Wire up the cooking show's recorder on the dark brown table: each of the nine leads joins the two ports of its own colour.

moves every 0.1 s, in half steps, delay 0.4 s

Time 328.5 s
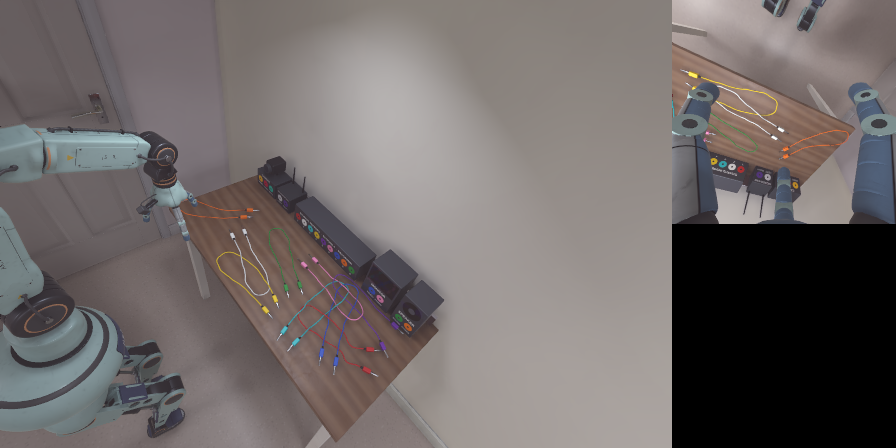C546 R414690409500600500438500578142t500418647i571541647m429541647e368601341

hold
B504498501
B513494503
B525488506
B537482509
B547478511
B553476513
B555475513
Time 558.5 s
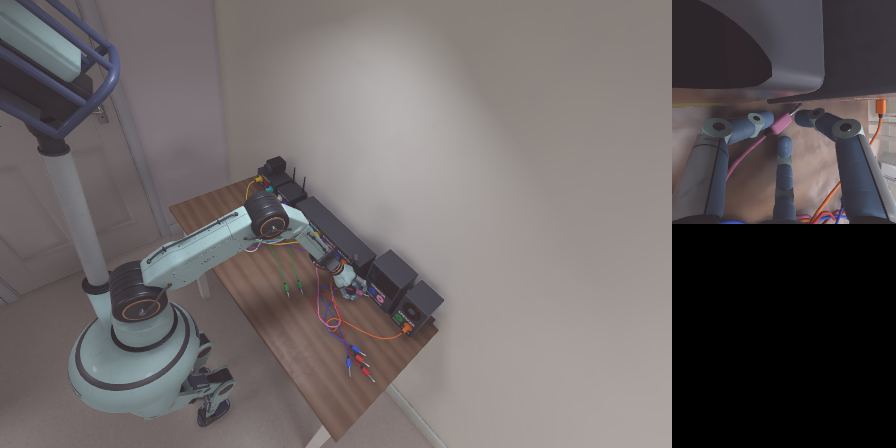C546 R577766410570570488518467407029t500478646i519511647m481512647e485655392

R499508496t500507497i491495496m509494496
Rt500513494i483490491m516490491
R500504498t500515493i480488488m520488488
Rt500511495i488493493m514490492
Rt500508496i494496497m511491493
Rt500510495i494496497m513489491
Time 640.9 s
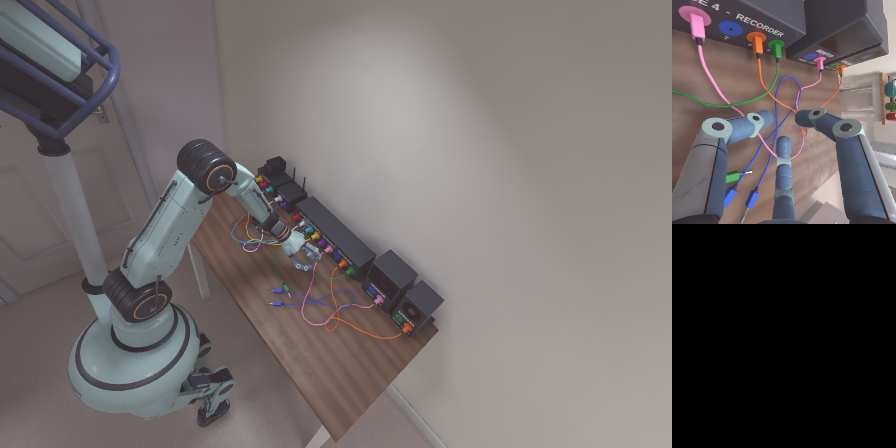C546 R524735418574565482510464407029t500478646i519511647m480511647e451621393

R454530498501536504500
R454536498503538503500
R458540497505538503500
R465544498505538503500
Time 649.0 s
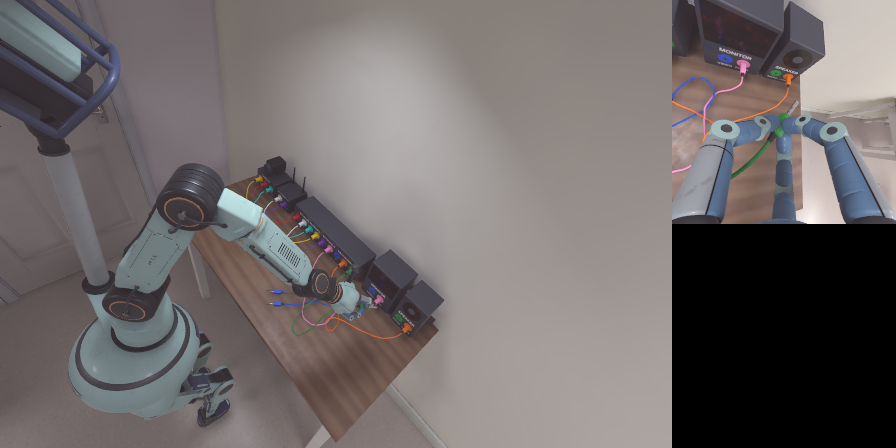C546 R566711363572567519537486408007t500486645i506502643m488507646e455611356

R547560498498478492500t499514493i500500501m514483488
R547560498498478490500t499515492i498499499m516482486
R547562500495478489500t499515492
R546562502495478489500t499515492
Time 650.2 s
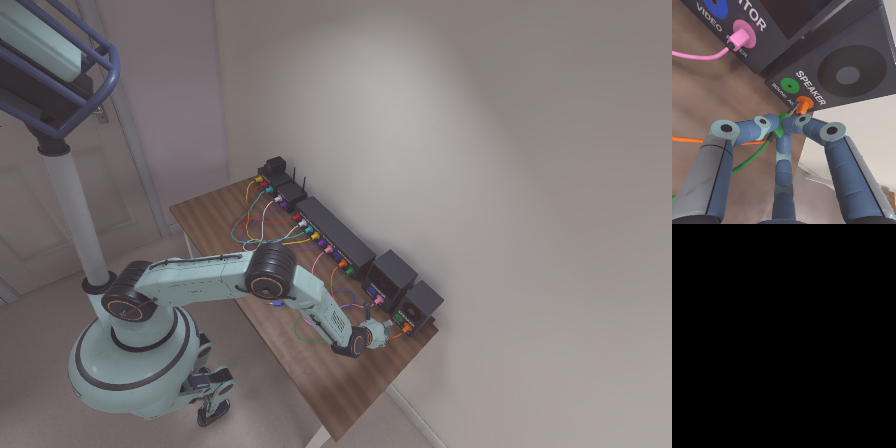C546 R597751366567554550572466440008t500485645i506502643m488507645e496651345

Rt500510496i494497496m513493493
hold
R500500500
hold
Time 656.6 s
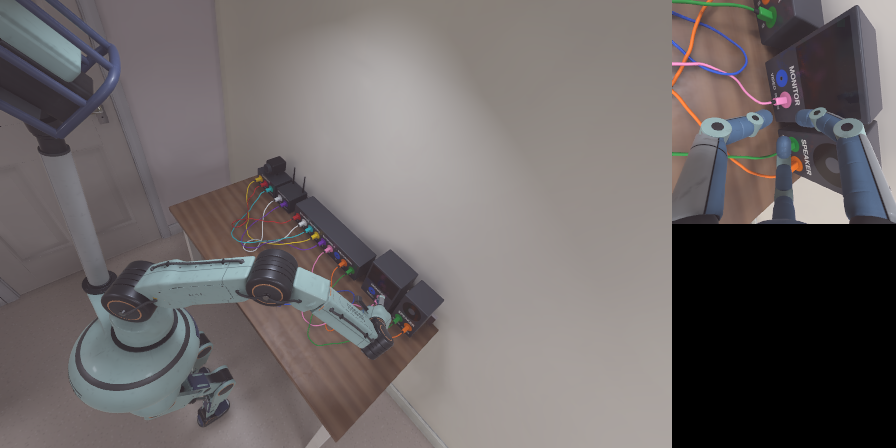C546 R583737378522562575592461506030t500477646i520512646m480511646e496653343

R443498521498462500500
R441498521498462500500
R441500521500462502500
R443504521500460502500
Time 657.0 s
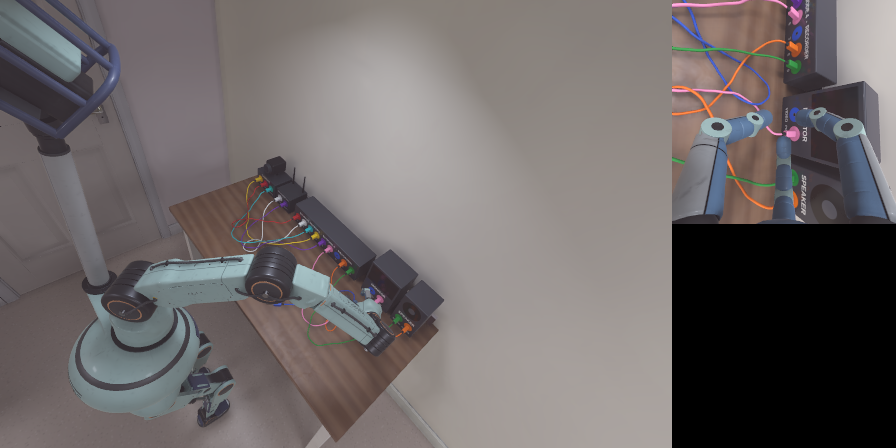C546 R570735382499563578586461532030t500477646i520512646m480511646e496653344

R441508521500460500500
R443508519500462500500
R441510521498462502500
R441512521498462502500
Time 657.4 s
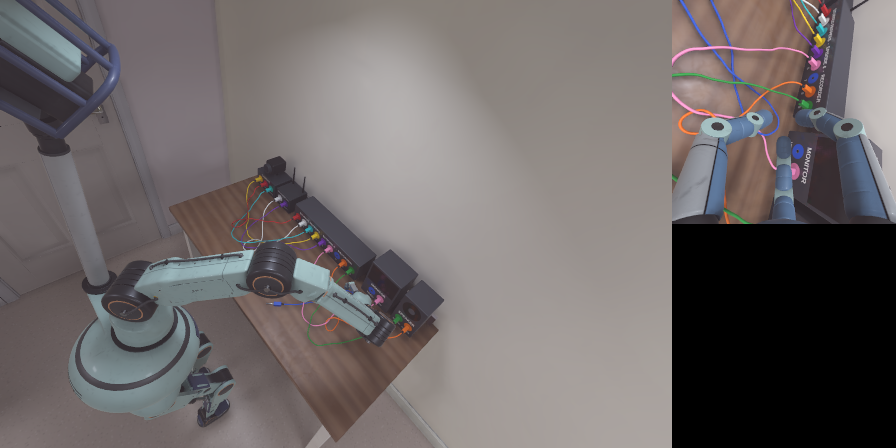C546 R556735386478563574574462555030t500477646i520512646m480511646e496652347

R441516521498462500500
R443518521500462500500
R445518520500460500500
R443520521498460500500
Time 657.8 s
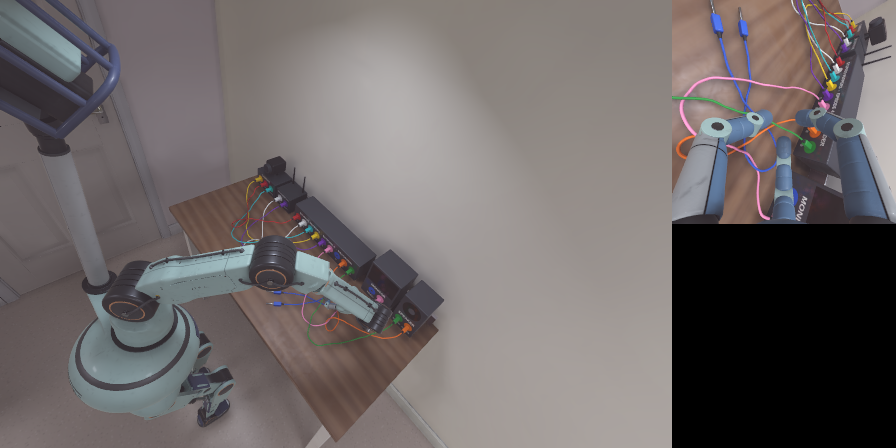C546 R545736389460563566558462572030t500477646i520512646m480511646e496652353

R443522521498462500500
R445524520500462500500
R445526519500462500500
R447530520498462500500
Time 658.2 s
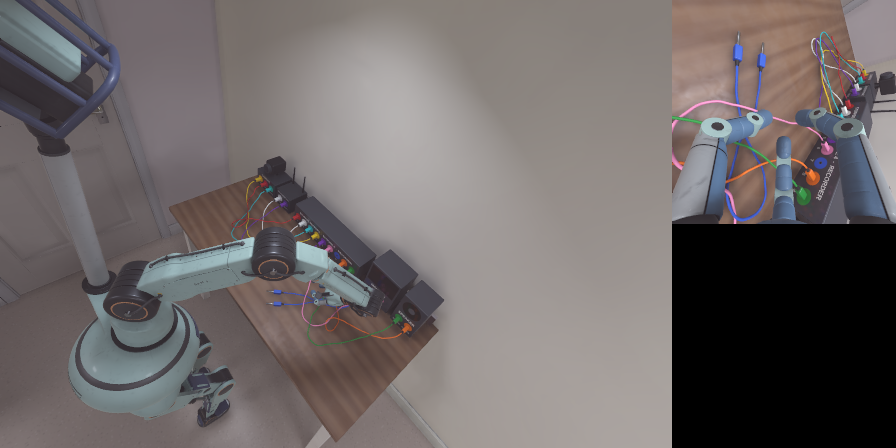C546 R530740394440564549532462587030t500477646i520512646m480511646e495653360

R449534520498462500500
R454540516500464500500
R468550511500468500500
R481552508500472498500
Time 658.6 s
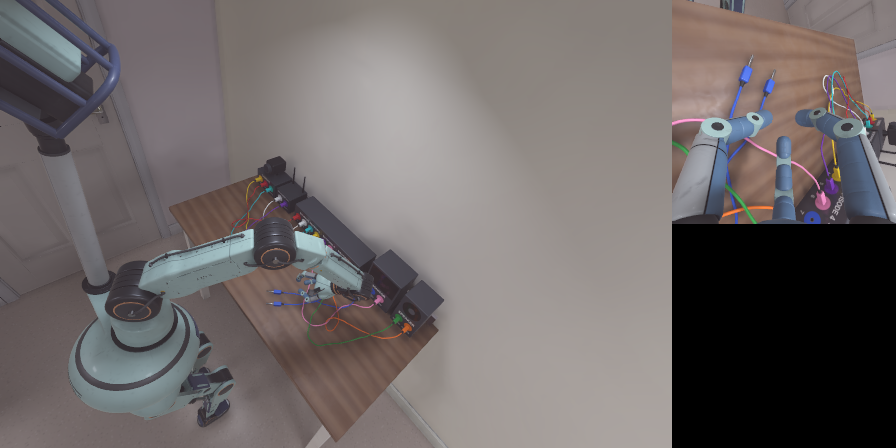C546 R517745398429564530506463593030t500477646i520512646m480511646e494653368

R493542504500480498500
R498526502498488500500
R500514500498494500500
hold
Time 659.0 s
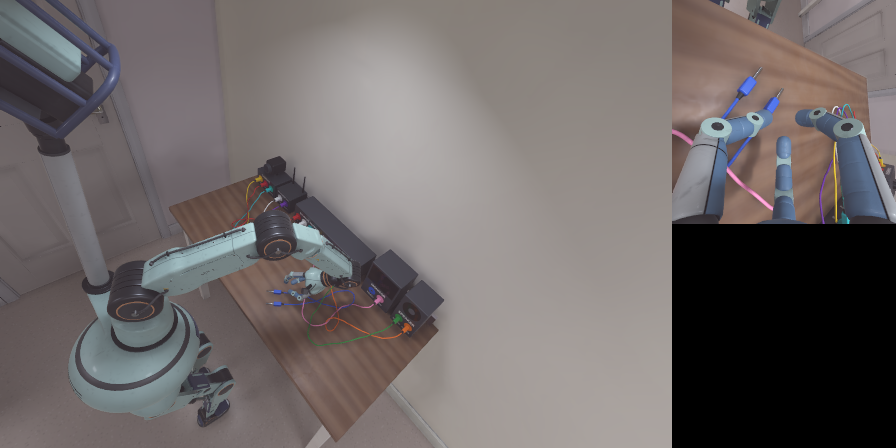C546 R508753400424564512484463592030t500477646i520512646m480511646e493657377

hold
R484502502
R467506501500498500500
R461510501
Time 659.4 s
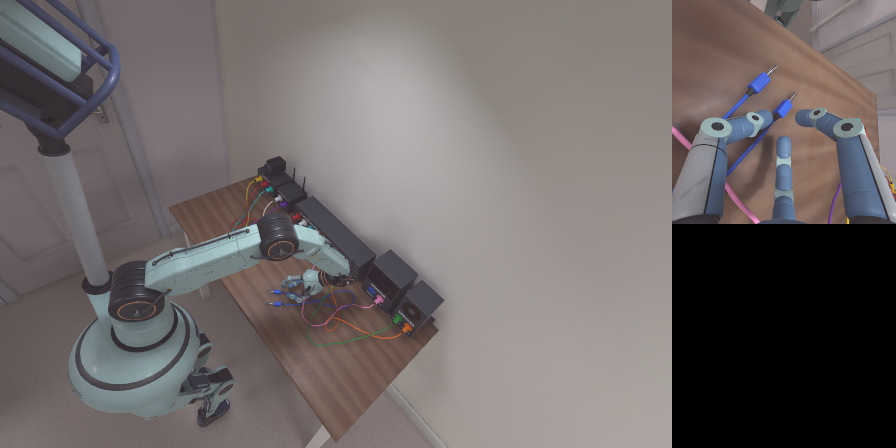C546 R507761401423564501471464589030t500477646i520512646m480511646e494662380

R464516502500498500500
R476524501
R490526500500498500500
R498516500
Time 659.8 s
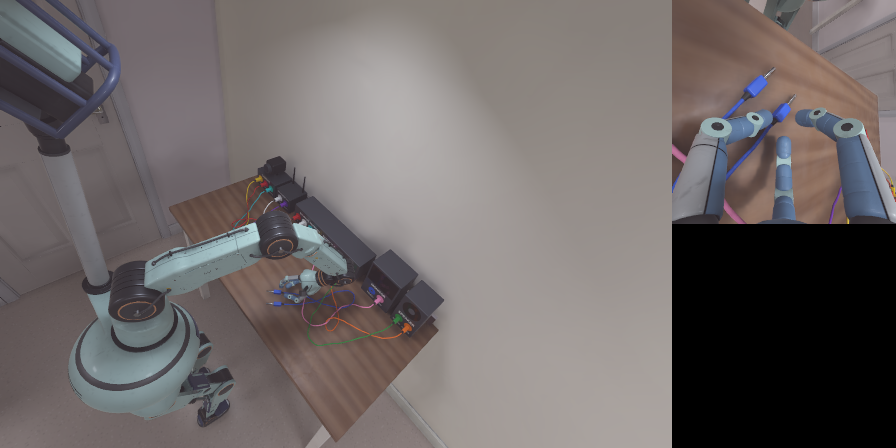C546 R505761401423564501471464589030t500477646i520512646m480511646e493661381

R500506500
hold
Rm499500501
Rt500504501i495497500m503497501
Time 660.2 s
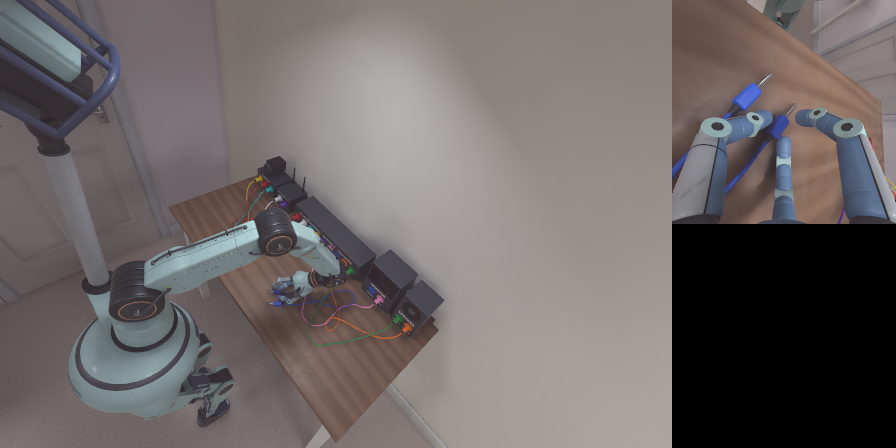C546 R498766401423564499470464588030t500477646i520512646m480511646e493661382

Rt500510501i490494500m509494501
R500504500t500511501i490494500m509494500
R500504500t500504498i494496497m506495497
Rt500510494i487492491m515490490
Rt500516489i481489485m523484482
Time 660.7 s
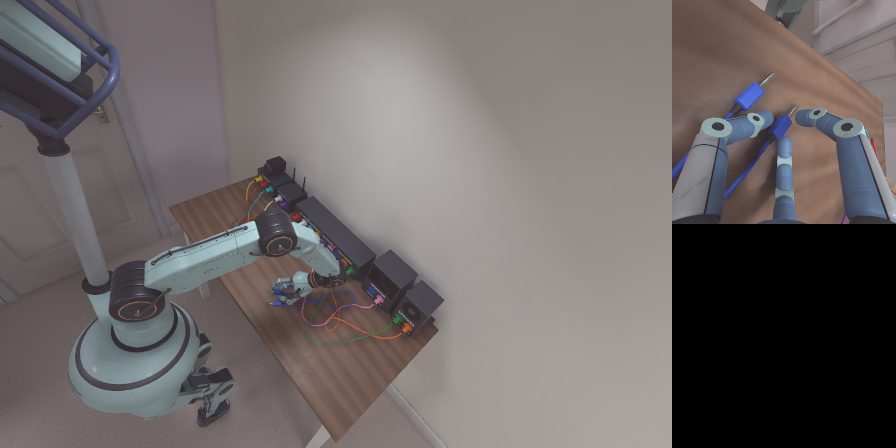C546 R498767401423564499469464588028t500479646i519511646m482512646e493661383

Ri483491488m520485485
Rt500512493i492495495m516487489
Rt500514493i491495495m518486487
Rt500516491i489494494m521484484
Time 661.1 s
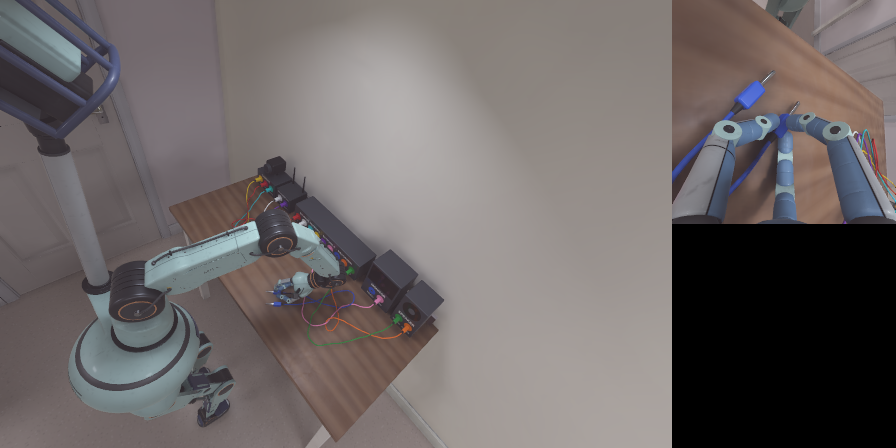C546 R498767401423564499469464588010t500486646i509505644m488509646e493661383

Rt500518490i487493492m523483482
R500500500m522482482
R498492500499502496500
R496480501496502493500
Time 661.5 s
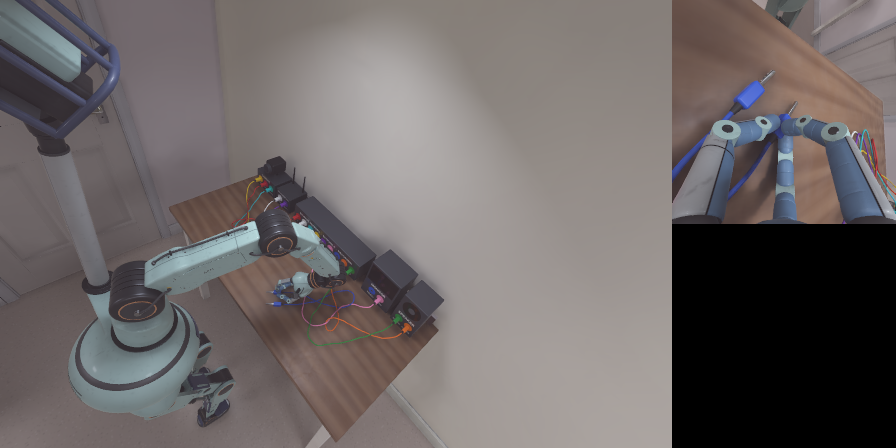C546 R498767401423564499469464588006t500486645i505503641m489509646e493661383

R494468501489506486500t500516491i491494494m520483484
R495462503481512480500t500512494i496497498m515485489
R493460504480516476500m515485488
R493464504480516474500
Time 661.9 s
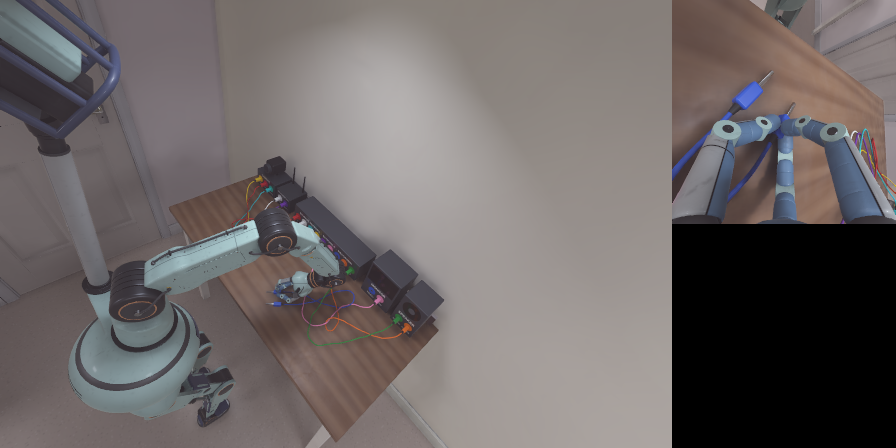C546 R498766401424565500470465589006t500487645i504502641m489508646e493660382

R495462503481518471500t500513493
R495462505483520469500t500514492i495497497m516484487
R495464505487520470500t500513493i496498498m515484488
R497464507490520472500
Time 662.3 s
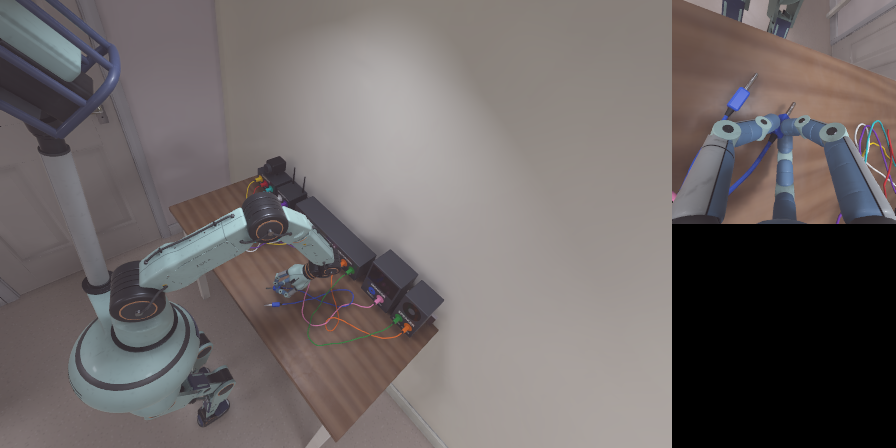C546 R496758401435576497474481595006t500486646i504502641m488508646e486647382

R502464508491520471500
R504466509493520471500
R507466511495522468500
R507466511497524470500
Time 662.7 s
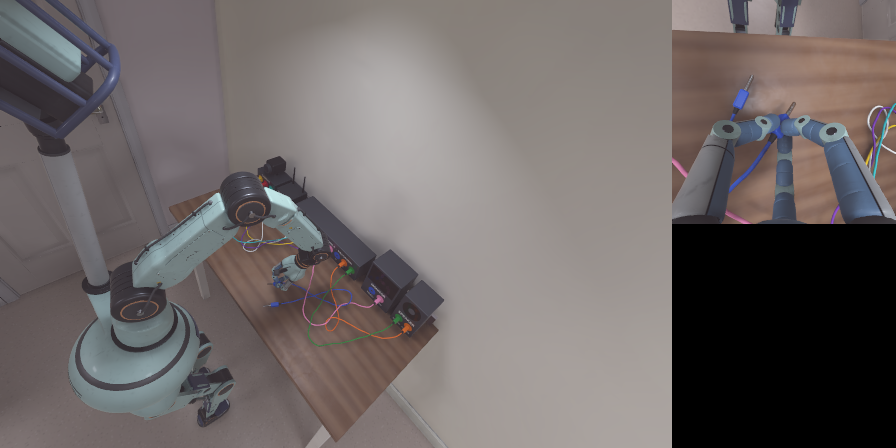C546 R496751402454589497486497599006t500486646i504502641m488508646e474632381

R507468513500524471500
R509470514504524472500
R511470514506524472500t499514492i497498498m515483487
R513472513506524472500
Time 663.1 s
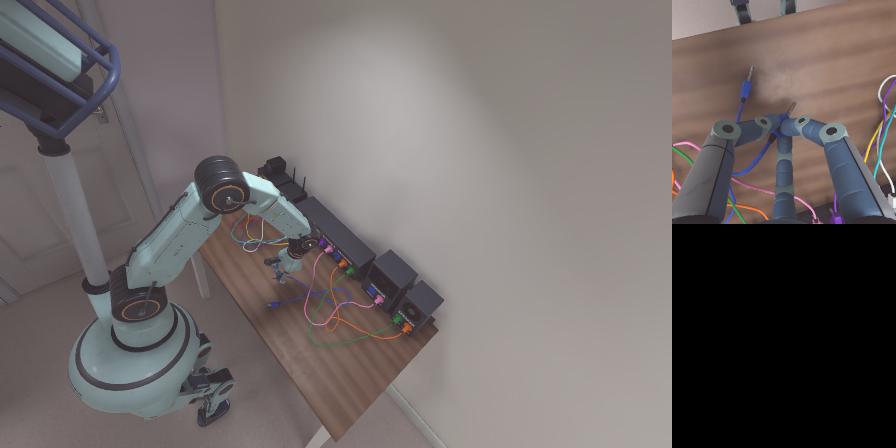C546 R498744404475597499503502600006t500486646i504502641m488508646e462621379

R513472513508526474500
R516472515511526475500t499515491m516482486
R518476516514524478500t499517490i494497497m519481484
R518478516514524478500t499519488i492495495m521480481
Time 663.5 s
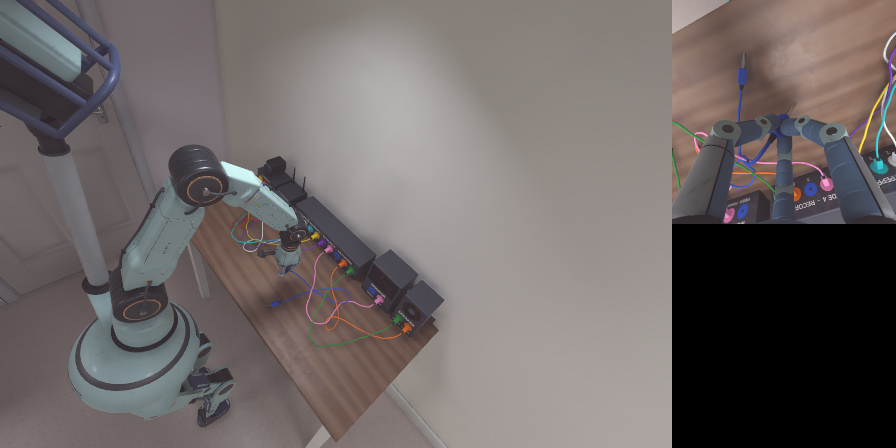C546 R500738407493600504519498598006t500486646i504502641m488508646e452613375

R520482518514526480500t499520488i491495495m522479480
R523484519516524482500t499520488
R515492511510514490500t499520488i492495495
hold
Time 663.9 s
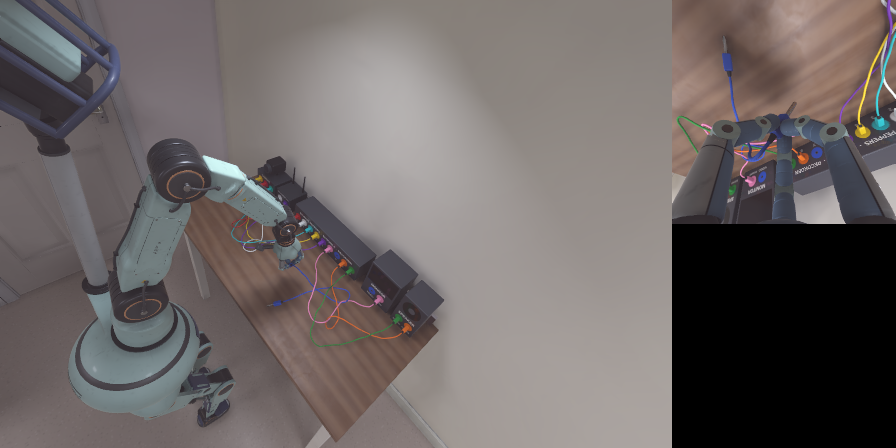C546 R504732411515598512538483591006t500486645i504502641m488507646e444609372

hold
hold
R512500508507510494500
R524500517516520488500t499520488i493496496m523478479
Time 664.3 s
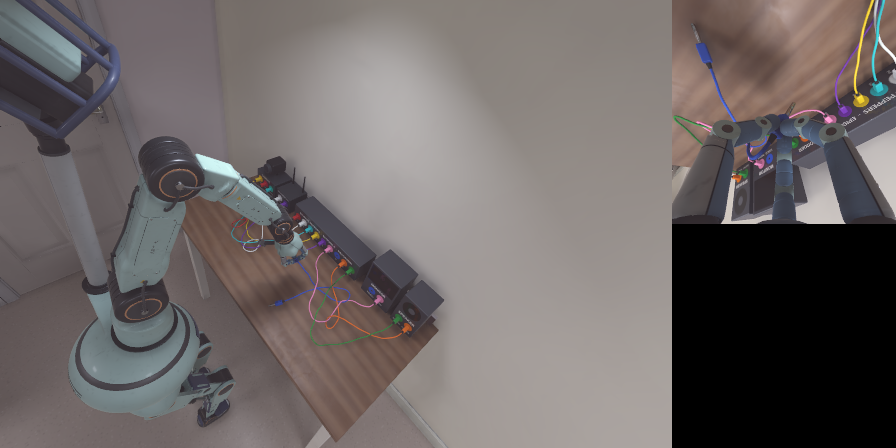C546 R508729414527595518548471583005t500486645i504502641m488507646e441608370

R527504521518524488500
R527508519518524490500
R526514517519524492500
R526518515521524491500
R525520513521524493500t499520488i494496497
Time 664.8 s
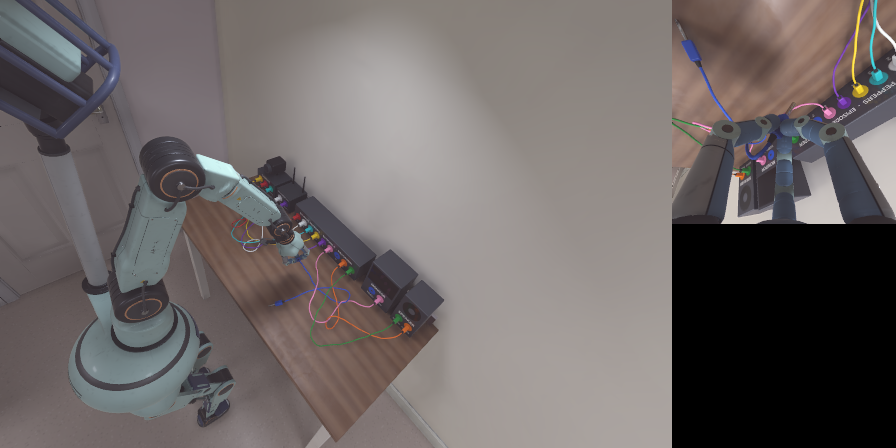C546 R511729416532592521552464577005t500486645i504502641m488507646e442608371

R525520513521524495500t499520488
R523522513522522497500t499520488i495496497
R521524512522522497500t499518490i497498499m520478481
R521524512524522499500t499514493i502501502m516482486
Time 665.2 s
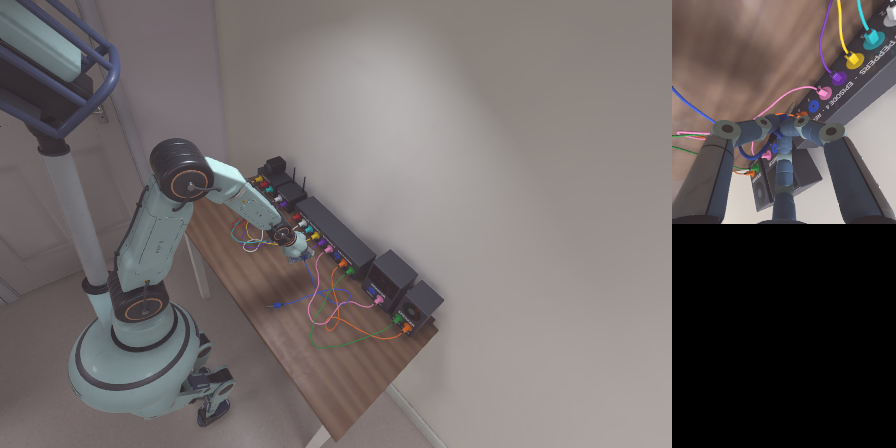C546 R517732421542586527562450561005t500486645i504502641m488507646e446610374

R523524511524520499500t498514492
R523524511524520499500t498516492i502500501
R523524511527520500500t498516492
R521524512527520500500t498516491i500499499
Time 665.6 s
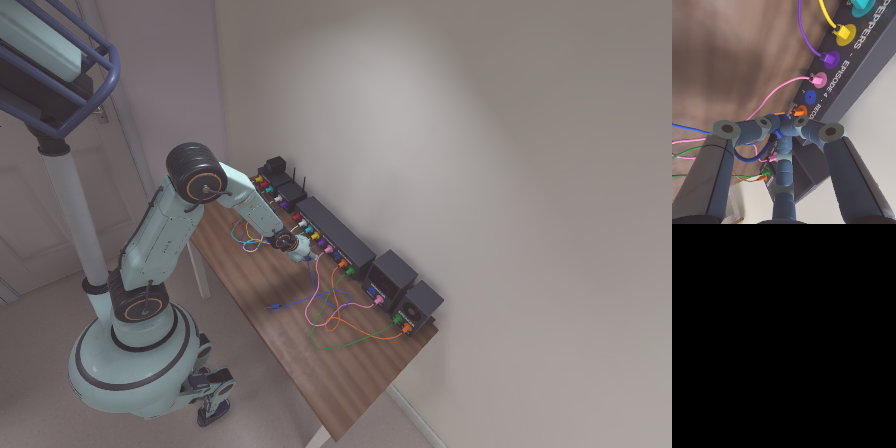C546 R523736424550580533570441540005t500486645i504502642m488507646e451614377

R521526510527520500500t498516491
R521526510529518502500t498515491
R521526510530516504500t498515492
R521526512530516504500t498515492
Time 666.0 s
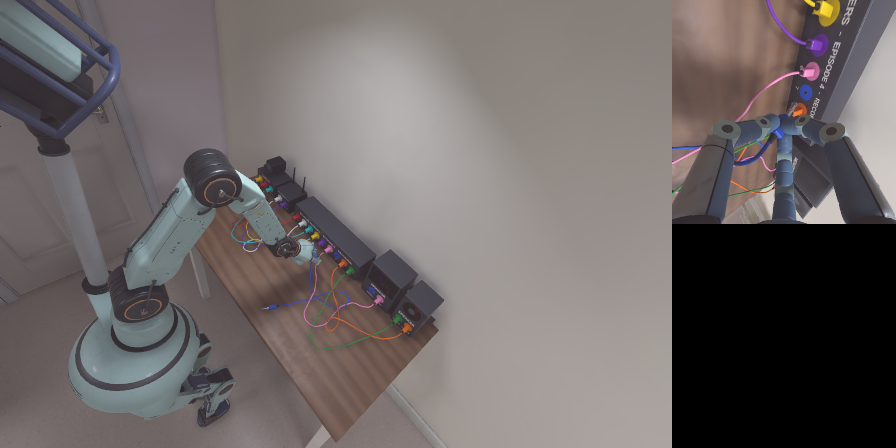C546 R527741426554575538574436520007t500486645i506503643m488507646e458619381

R521526512530516504500t498515492
R521526512532516505500t498515492
R521526512534516505500t498515492
R519526512534514505500t498517490i497498498m518480483
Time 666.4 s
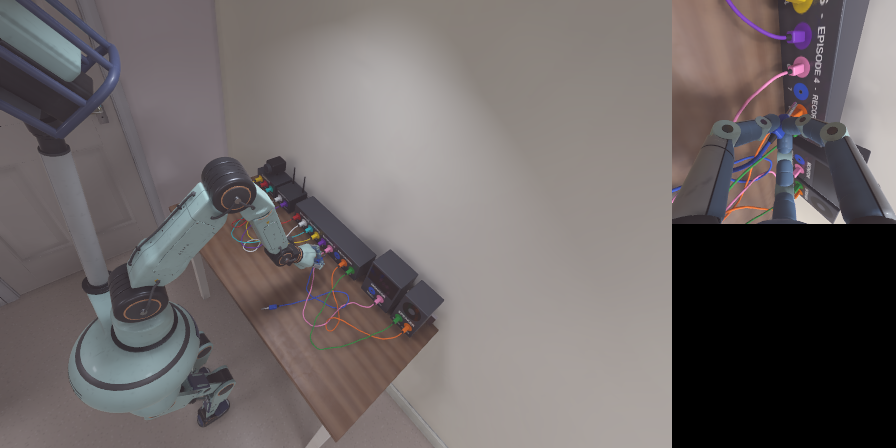C546 R532747429559566546577436492007t500486645i506503642m488508646e466626384

R519526512532512505500t498519489i494496497m521479481
R517524511526508505500t498515492i499499500m516482486
R512518510519506504500t498514492
R505510505511504502500t498515492
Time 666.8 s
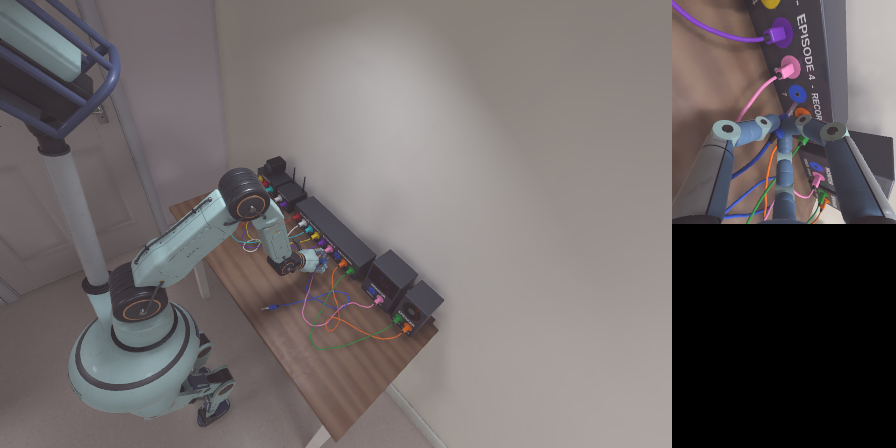C546 R537751432563558552577443471007t500486645i506503642m488508646e474635387

R502502502t498515491
Rt498515491
Rt498515491
Rt498515491
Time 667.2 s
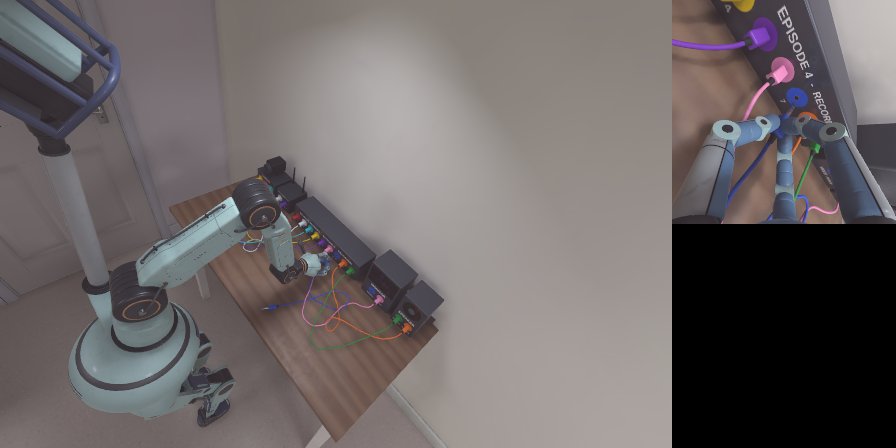C546 R541757435565548559576455453007t500486645i505502643m489508646e480643389

R505498505494504508500t498515492
R510498510489506513500t498515492
R509496512492504508500t498516491i498499498m517481485
R508498510t498515492i499499499m516482486
